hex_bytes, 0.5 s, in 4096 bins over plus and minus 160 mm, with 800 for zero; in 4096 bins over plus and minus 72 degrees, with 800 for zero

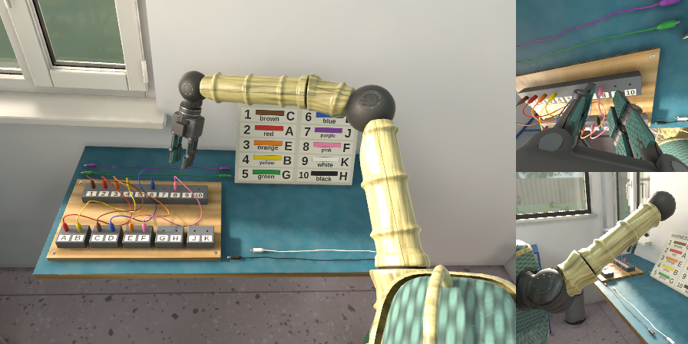R -160 787 855, -15 94 -29, 91 2 -42, 32. Base. Camera 931, 7 69 72, 100 -10 0

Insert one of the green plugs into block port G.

7C992D80C800800800B6E913800801
